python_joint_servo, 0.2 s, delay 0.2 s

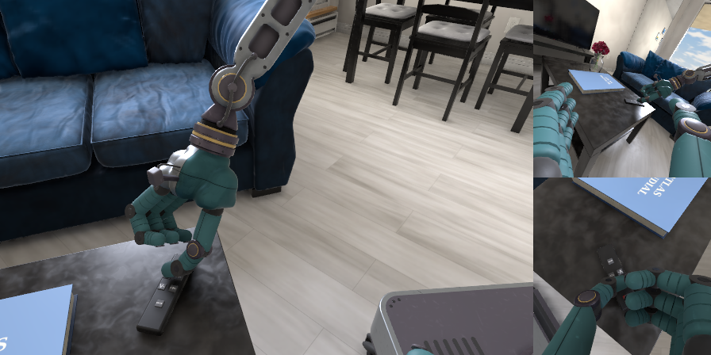R joints 49 95 35 68 122 -15 -141, 777 -209 495, 37 43 -83, 76 -65 0, 0, tips 0 0 232, 37 17 173, 0 18 173, -37 18 173. L joints 83 94 20 100 69 51 -90, 535 205 667, 83 -56 -7, -49 -78 39, 202, tips 0 120 232, 37 -117 234, 0 -117 234, -37 -117 234. Torso joints 142. Camera 644 246 1039, -8 -80 -60, -100 9 2
right.servo_j([0.847, 1.651, 0.603, 1.192, 2.136, -0.264, -2.468])
right.gripper.move(0.000)
right.move_thumb(0.000, 0.000, 0.232)
right.move_index(0.037, 0.017, 0.173)
right.move_middle(0.000, 0.018, 0.173)
right.move_ring(-0.037, 0.018, 0.173)
left.servo_j([1.450, 1.639, 0.352, 1.739, 1.208, 0.896, -1.563])
left.gripper.move(0.202)
left.move_thumb(0.000, 0.120, 0.232)
left.move_index(0.037, -0.117, 0.234)
left.move_middle(0.000, -0.117, 0.234)
left.move_ring(-0.037, -0.117, 0.234)
torso.move(0.142)

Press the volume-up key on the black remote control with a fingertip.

right.servo_j([0.842, 1.640, 0.595, 1.202, 2.134, -0.257, -2.452])
right.move_thumb(0.000, -0.001, 0.232)
right.move_index(0.037, 0.018, 0.173)
